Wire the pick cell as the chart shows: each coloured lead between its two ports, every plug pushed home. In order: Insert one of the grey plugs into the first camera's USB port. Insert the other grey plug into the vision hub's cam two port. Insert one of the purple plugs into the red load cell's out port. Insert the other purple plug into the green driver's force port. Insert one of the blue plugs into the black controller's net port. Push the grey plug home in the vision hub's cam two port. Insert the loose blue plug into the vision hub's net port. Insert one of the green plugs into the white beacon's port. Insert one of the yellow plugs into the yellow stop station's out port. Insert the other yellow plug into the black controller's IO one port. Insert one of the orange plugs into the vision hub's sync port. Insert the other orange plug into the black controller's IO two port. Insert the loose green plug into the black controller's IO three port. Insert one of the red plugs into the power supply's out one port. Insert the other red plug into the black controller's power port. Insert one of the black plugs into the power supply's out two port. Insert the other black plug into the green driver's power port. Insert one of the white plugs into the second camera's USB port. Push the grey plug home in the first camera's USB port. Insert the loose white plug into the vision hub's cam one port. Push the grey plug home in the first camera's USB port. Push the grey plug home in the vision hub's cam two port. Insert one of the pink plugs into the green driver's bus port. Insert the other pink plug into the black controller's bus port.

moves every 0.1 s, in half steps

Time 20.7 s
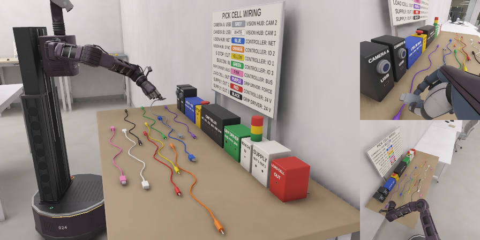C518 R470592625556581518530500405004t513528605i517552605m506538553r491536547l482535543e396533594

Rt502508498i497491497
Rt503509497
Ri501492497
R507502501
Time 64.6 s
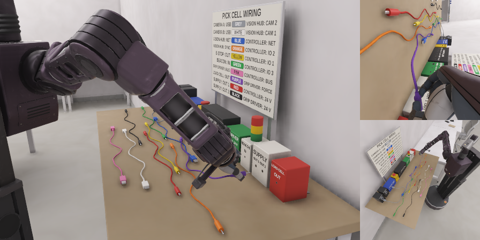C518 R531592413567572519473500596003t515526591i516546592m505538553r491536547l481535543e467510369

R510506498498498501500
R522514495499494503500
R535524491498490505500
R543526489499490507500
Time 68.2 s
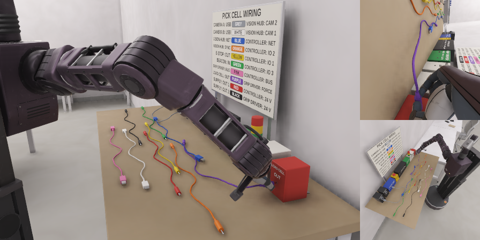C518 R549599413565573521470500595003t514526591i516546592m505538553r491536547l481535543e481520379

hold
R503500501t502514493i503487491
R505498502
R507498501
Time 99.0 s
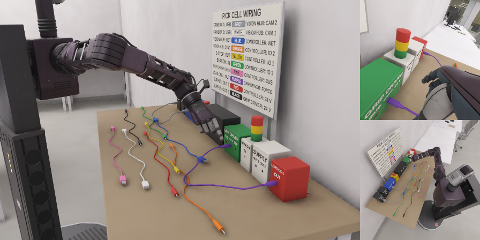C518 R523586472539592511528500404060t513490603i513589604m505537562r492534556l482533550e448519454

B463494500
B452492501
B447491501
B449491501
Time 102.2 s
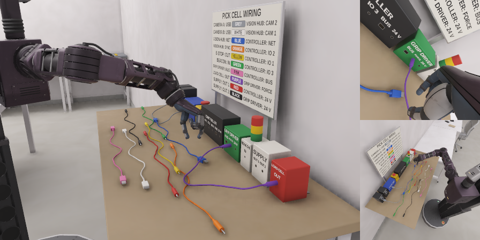C518 R506586469501594467600500503014t512521605i513558606m505537563r492534556l482533550e436525436

R498526534470446496500
R495528533470446492500
R497528532472448491500
R496524526476456491500
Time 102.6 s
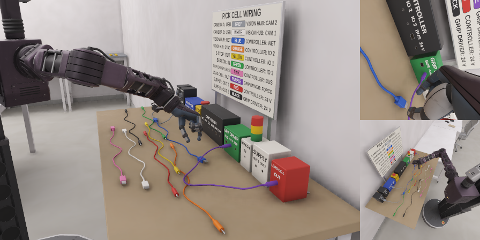C518 R506591474519586452593500538014t512520605i513558606m505537563r492534556l482533550e437527437

R496518520483466492500
R497512512491480495500
R498504505497492497500
hold
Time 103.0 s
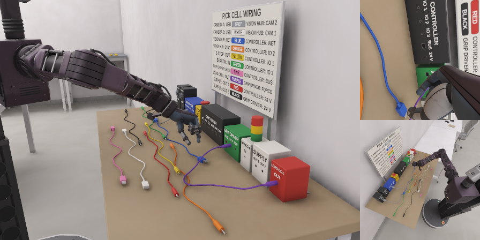C518 R506593477530581450586500552014t512520605i513558606m505537563r492534556l482533550e437528437

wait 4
R498498501
hold
hold
hold
R504510494
R508522488500498500500
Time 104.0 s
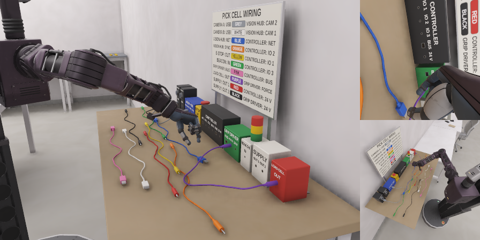C518 R507594476530581450586500552014t512520605i513558606m505537563r492534556l482533550e437528437

R512536479
R514540476500496500500
R514538476500496500500
R511528482
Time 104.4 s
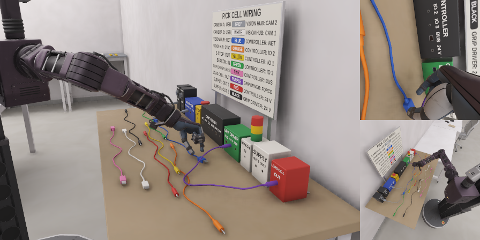C518 R509601472531581450585500553014t512520605i513558606m505537563r492534556l482533550e438529438

R508522488
R505516491
R504514494
R504512494
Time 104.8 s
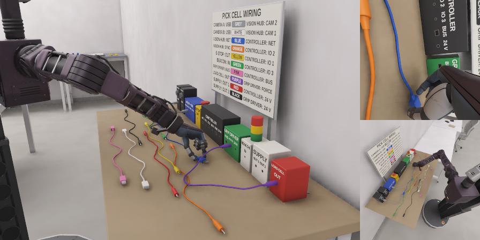C518 R511605470531581451584500554014t512520605i513558606m505537563r492534556l482533550e438531438

R502508495
hold
hold
Rt501506500i500494500
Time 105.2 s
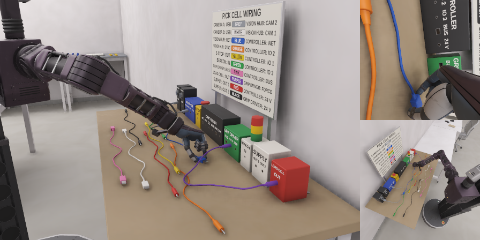C518 R511605469532581451584500554014t512521605i513558606m505537563r492534556l482533550e438531438

hold
Rt501506500
Rt501506500i501492500
Rt501505500
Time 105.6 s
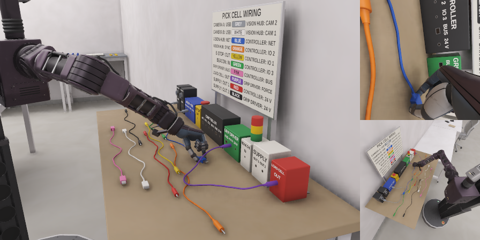C518 R511605469532581451584499554006t512527605i512554607m505537562r492534556l482533550e438531438

Rt500506500i501491499
Rt501505498i502492497
Rt501510496i502487495m500500498r500500498l500500498
Rt502514494i503483493m500500497
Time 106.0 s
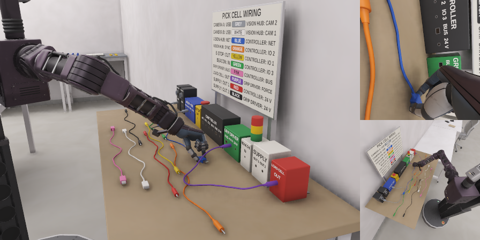C518 R511605469532581451584499554005t512527604i513552606m505537562r492534555l482533549e438531438

Ri503483494r500500497l501500498
Rm500500497l501500498
Rr500500498
Rm500500497r500500498l500500498
hold
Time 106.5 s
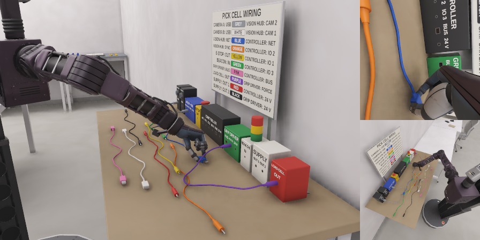C518 R511605469532581451584499554004t512528604i513552606m505537557r492534551l482533546e438531438

Rm500500497r500500498l500500498
hold
R493490510t502521492i504477490m500500498r500500498l500501498
R486468522t504528487i506470485m500500498r500501498
R479442542500492500500
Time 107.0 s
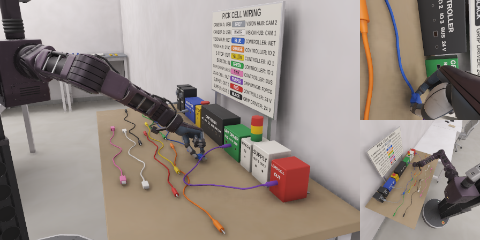C518 R510602471532581451584500554003t512528604i514551606m505537554r492534549l482534544e438531438

R475422557500482500500t504522492i503477490m500501498l500501499
R473426571500466500500t503514496i502485495r500501499
R474442584500450500500t504517494i503483494
R474462593500440500500t503520492i504480492
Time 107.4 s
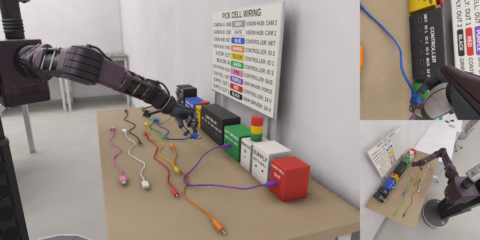C518 R506589485543581460568500573005t513528604i514552606m505538553r492535548l482535543e436525436

R474476597500436500500t503523491i504477490r499501499
R475484597500436500500t503525489i502474487
R475490597500436500500t506527488i501471485
R475500597500436500500t507529487i505470485
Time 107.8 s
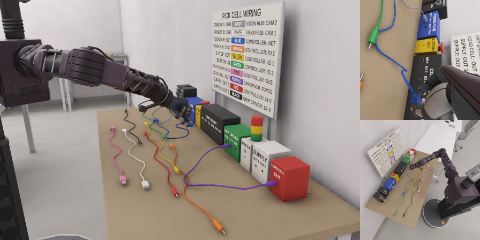C518 R501587504556581480533500594004t511528604i514551606m505538553r491536547l482535543e437526437

R475508597500434500500t507529486i505471485
R477514596500436500500
R479520595500436500500
R479522586500442500500
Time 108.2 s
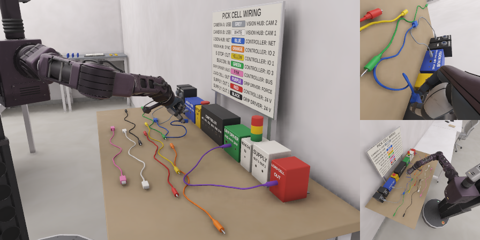C518 R498590523558581505491500600004t512528604i513551606m505538553r491536547l482535543e442536442

R483520569500452500500e523538536
R487514545500468500500
R493506523
Rt505521491i504478490
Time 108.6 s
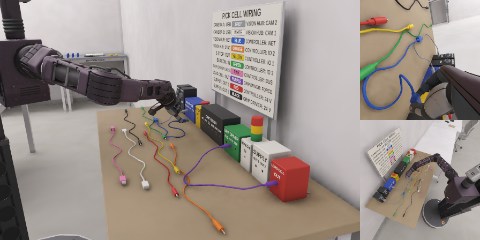C518 R496592531556581515473500596004t512528604i513551606m505538553r491536547l482535543e445541448

Rt504513496i502486495
Rt503514495
hold
R500500500499498498500
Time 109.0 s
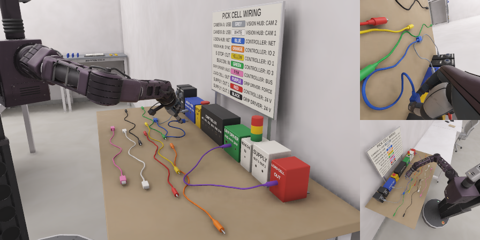C518 R496592531556581515473500596005t515528604i513552606m505538553r491536547l482535543e445541448

R508502503499496498500
R517508508500492496500
R527512512500488496500
R533516514499486494500t500514496i503485495
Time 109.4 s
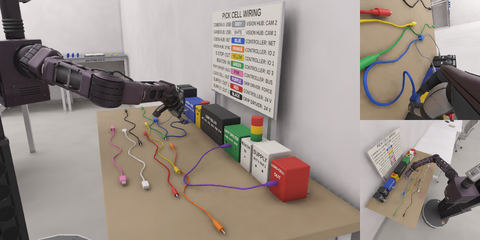C518 R500594532557580519468501595004t515528604i513552606m505538553r491536547l482535543e446544450

R529514511498488495500
R522512510498492496500
R511504506499494498500
R503500503499498498500
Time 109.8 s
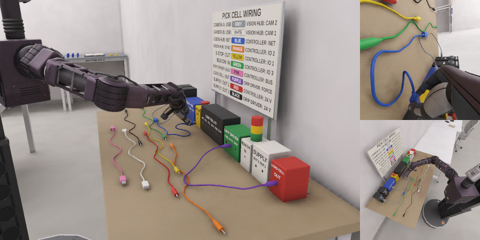C518 R504596534558579521462502593005t514528605i514552606m505538553r491536547l482535543e448547454

hold
hold
hold
R505502502502502499500
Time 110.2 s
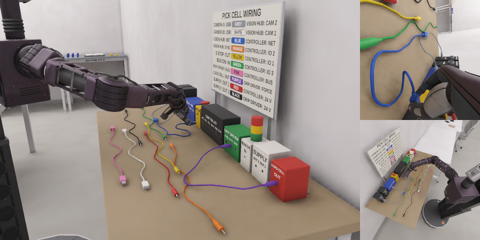C518 R504596534558579521463503593005t514528605i514552606m505538553r491536547l482535543e448547454

R513502505504504498500
R520502506505504496500
R521502508505506496500t499514495i501484494
R519502507505506496500
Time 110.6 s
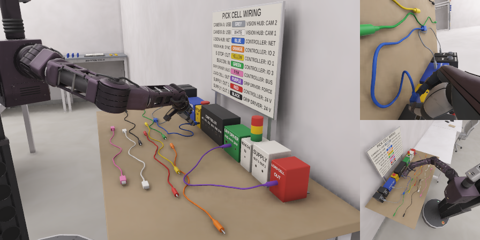C518 R508596535560577521466501594005t514528605i513552606m505538553r491536547l482535543e448549456

R519502507505506498500
R513500505
R511500504
R506500504
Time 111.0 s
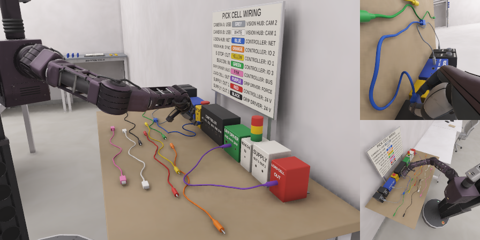C518 R511597536561576522467499595005t513527605i513552606m505538553r491536547l482535543e449550457

R506498504
R505498502
R505498502
hold
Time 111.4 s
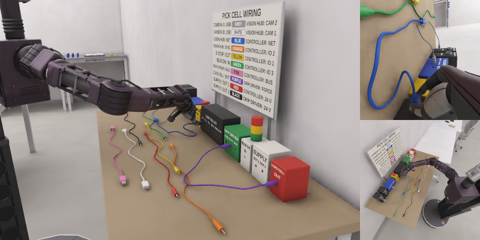C518 R512597536561576522467499595005t513527605i513552606m505538553r491536547l482535543e449551459

Rt501518493i503482493
Rt502520492i504479492
Rt502523491i504477490
Rt502525489i505474488
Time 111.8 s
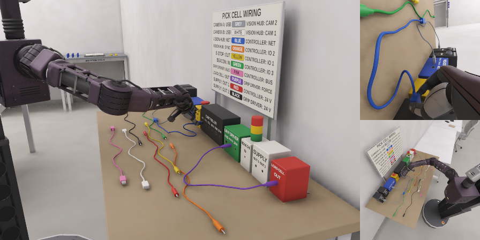C518 R512597536561576522467499595004t513528604i514552606m505538553r491536547l482535543e449551459

Rt503528487i506471485
R501500502
R503500503499498498500t502527488i505472486
R508500503499496498500t502526488
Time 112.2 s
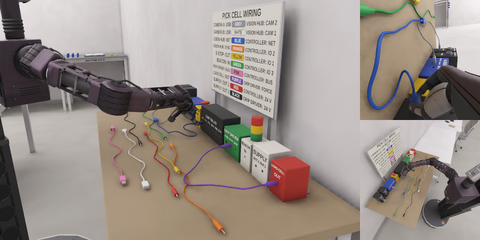C518 R512597536561576522467499594004t513528604i513551606m505538553r491536547l482535543e449551459

R512500503499494498500
R514500502497494499500
R514500502497494499500
R516500502497494497500
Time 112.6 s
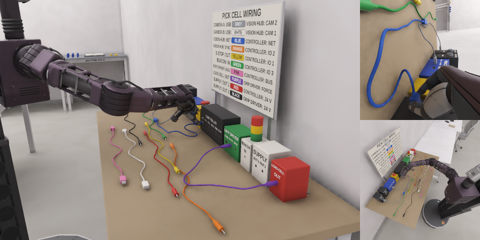C518 R513597536561576524463501593004t515529604i513552606m505538553r491536547l482535543e450552461

R519502503497494499500
R521502504
R522500505499500498500
R524502505t498525489
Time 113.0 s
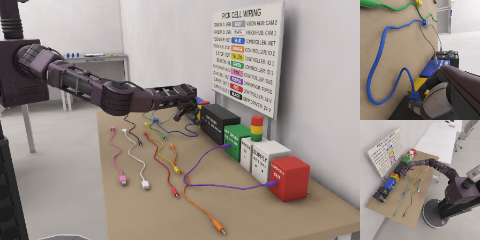C518 R515597537560576525460502592003t516529604i513552606m505538553r491536547l482535543e450553463

R522502505t499524489
hold
hold
hold
R505502502502510499500
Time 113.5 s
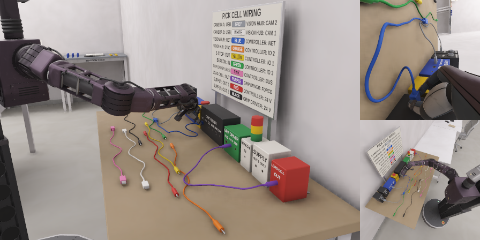C518 R515597537560576525460502592003t517530604i513553606m505538553r491536547l482535543e451553464

R497502503504516500500t499518493i504477491
R495502502504514500500t499506498i501492498
Rt501499500i500501500
R499500503502502499500t501498500i500503500
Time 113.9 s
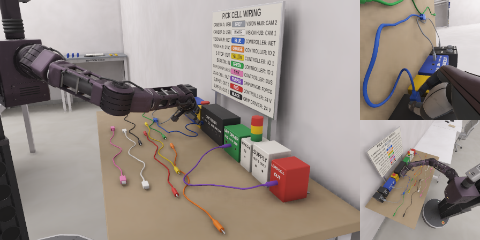C518 R515597537562576522467500594005t516528604i513554606m505538553r491536547l482535543e450552461

Rt501496500i500505500
Rt499495500i500504499m500498503r500500503l501498502
Rt497495500i500502499m500497504r500499503l501498503
Rt497497500i500500499m500500506r500498506l500499505
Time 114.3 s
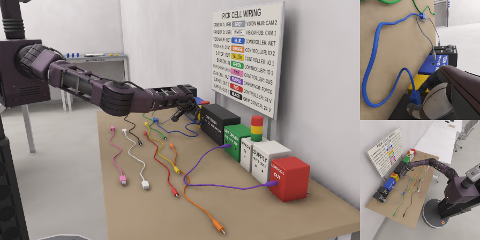C518 R515597537562575522467499595011t516523604i513558605m505536555r491535549l482533545e450553461

R496496500t497499500i500499500m500500505r500500503l500500503
R488486497m500500505r500500503l500500502
R475474494l500500501
R463460490i500499500m500500502r500500502l500500501
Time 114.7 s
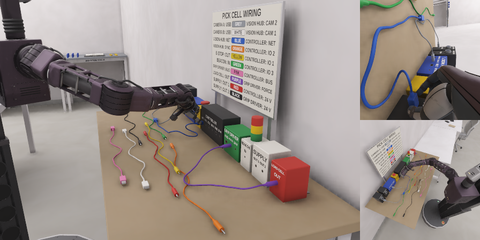C518 R513595536562575522467499595012t513522604i513557605m505536561r491535553l482533548e449551459

R456452489m500501501l500500501
R459454492m500501501l501500501
R469464494r500499501
R481480497l501500501
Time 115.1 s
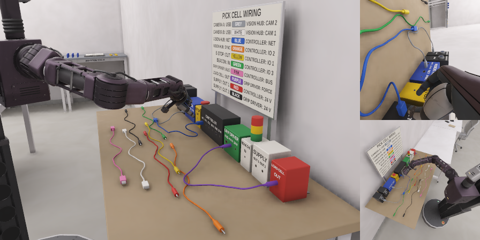C518 R506587535562575522467499595012t513522604i513557605m505537562r491534555l482533549e447545452

hold
hold
hold
R490486526
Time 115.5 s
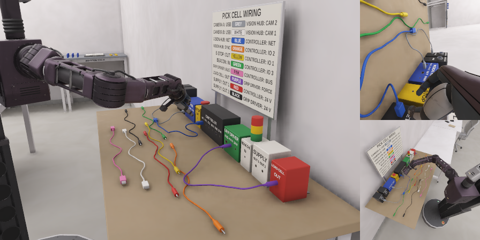C518 R505586534562575522467499595012t513522604i513557605m505537562r491534555l482533550e447544452

R482474557499502503500
R472464589498504505500e526514554
R467462611496504506500e534514575
R463474622498504505500
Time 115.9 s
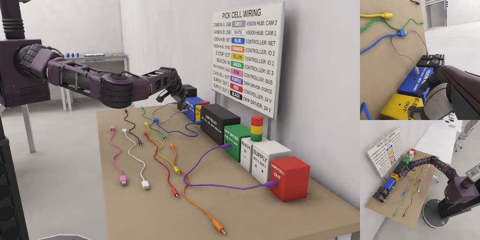C518 R501581548560577520469499595012t513522604i513557605m505537562r491534555l482533550e452546461

R461488627498504505500
R461512623498504505500
R462526620498504505500
R466532601498504505500
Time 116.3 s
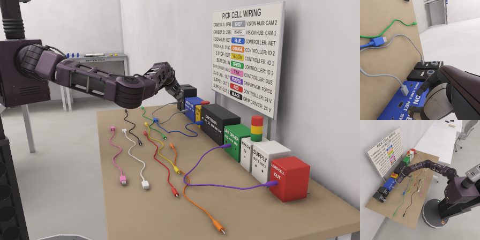C518 R494582572557580517472500596012t513522604i513557605m505537562r491534555l482533550e456552481

R474526573
R485514540
R493506514
hold
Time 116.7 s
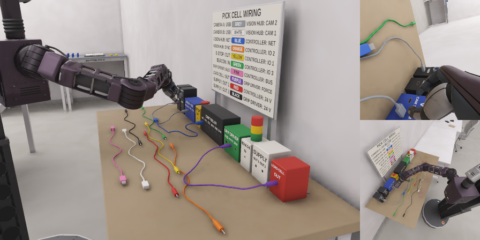C518 R491585582556581516473500596012t513522604i513557605m505537562r491534555l482533550e456555490

hold
hold
hold
R496498500
hold
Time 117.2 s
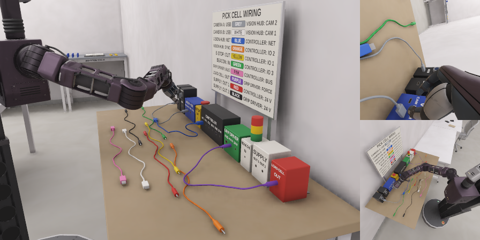C518 R491585582556581516473500596012t513522604i513557605m505537562r491534555l482533550e456555490

hold
hold
R500508500t500502500i500497499
R504520500t500509498i501490497m500500498r500500499l500500499
R507532501t500503499i500496499m499500500r501500500l500499500
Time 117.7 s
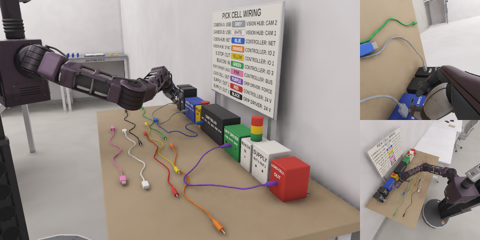C518 R492588582556581516473500596005t513527603i513551604m505537561r491534555l482533549e456556490

R509538500t501510498i501491498m500500498r500500498l500500499
R509534500t500495502i499505502m500500501r500500501l500500501
R506526499
R505518502r500500501
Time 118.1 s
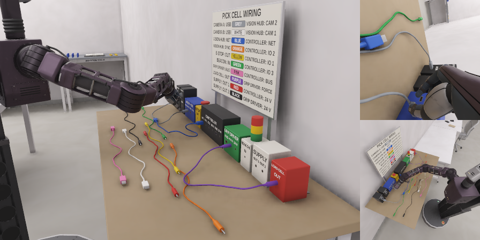C518 R494594582556581516473500596008t513524605i513554605m505537562r492534556l482533550e455558491

R505516502m500500501
R508514503t500499500
R508512503i500501500
R503508503
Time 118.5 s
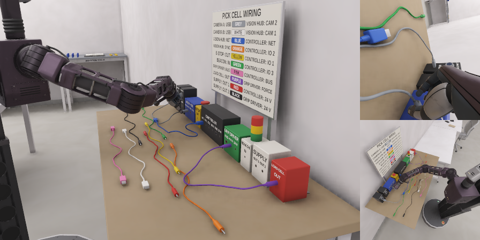C518 R496597582556581516473500596010t513523605i513555605m505537563r492534556l482533550e454559492

hold
hold
Rt500506500i501495500
hold
Rt500506500i500495500
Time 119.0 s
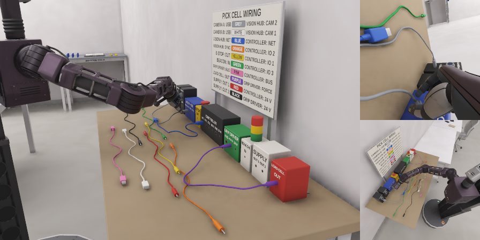C518 R496597582556581516473500596005t513527605i513552606m505537563r492534556l482533550e454560492

Rt500505499i500495499
Rt501515495i502486495m500500498r500500498l500500498
Rt500506498i501495498m500500499r500500499l500500499
Rt501510496i502491496m500500497r500500498l500500498
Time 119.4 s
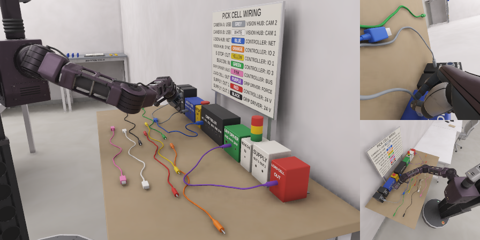C518 R496597582556581516473500596000t513532604i514547604m505537561r492534554l482533549e454560492

R497496503t501512496i502489496m500500497r500500498l501500498
R496496506t501513495i502488495
R500498504t501515494i502486494m500500497r500500498l501501498
R503500503t501514495i502487495r500500498l501500498
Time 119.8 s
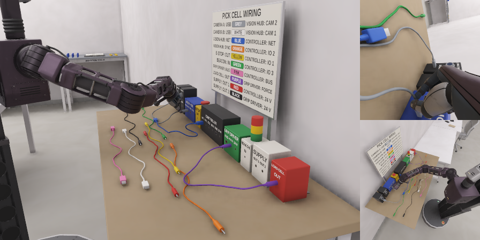C518 R496597583556581516473500596000t513533604i514546604m505537558r492534552l482533547e454560493

R507502501t501511496i502489496m500500497r500500498l500500498
R512502501t500510496i501491496r500500498l500500498
R514502502t500508497i500492497m500500498r500500498
R515500504t499506498i499495498m500500498r500501498l500501498
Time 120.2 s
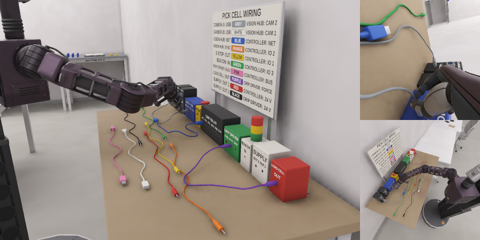C518 R496597583556581516472500596000t514533604i515546604m505537555r492533550l482533545e454560494

R518500505t499507498i500494498
R520500504t499508497i501492497m500501498
Rr500501499l500501499
R516500502499502498500
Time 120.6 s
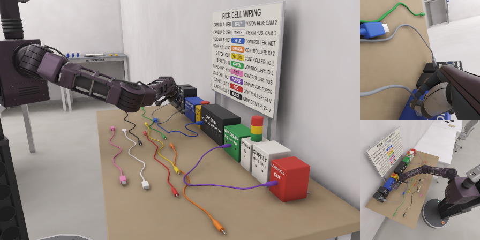C518 R497597584556581517472500596000t515532604i515546604m505538553r492535548l482534543e454559495

Rt498510497i500491497
Rt498512496i500490496r499501499
Rt499513496i501489496
R511500500t499512496i501490497
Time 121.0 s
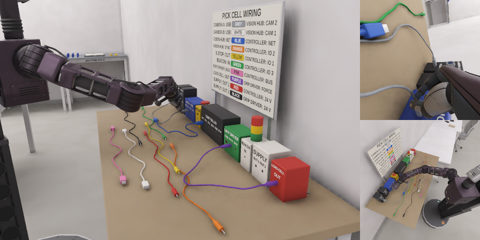C518 R497597584556581516472500596000t515532604i514546604m505538553r491536547l482535543e454559495

R502496499t499510496i501492497
R497496499t498508497i500493497m500500501l500500501
R497496499t498501499i499500499m500500502r500500501l500500502
Rt498493500i499507500m500499505r500498506l501498505
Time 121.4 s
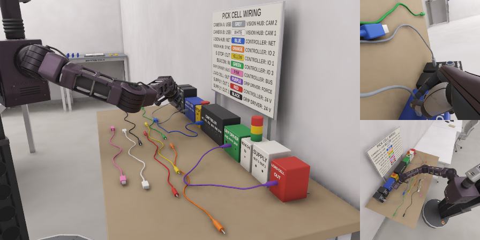C518 R497597583556581516473500596000t514532604i514547605m505538554r491536547l481535543e454559494

Rt499490501i499510501m500499505r500499505l501498506
Rt499490501i499510501
Ri499505501r500500502l500499503
Rt500498500m500500502
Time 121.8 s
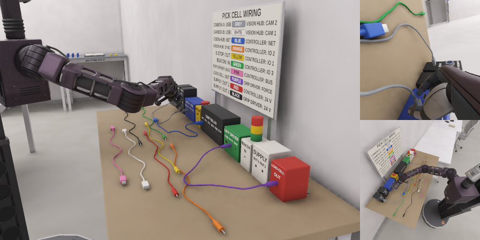C518 R497597583556581516473500596012t513522605i513557605m506537558r491535553l482533549e454559494

Rr500500502l500500501
R494492501m500500502
R488480499m500500502
R482466495r500500501
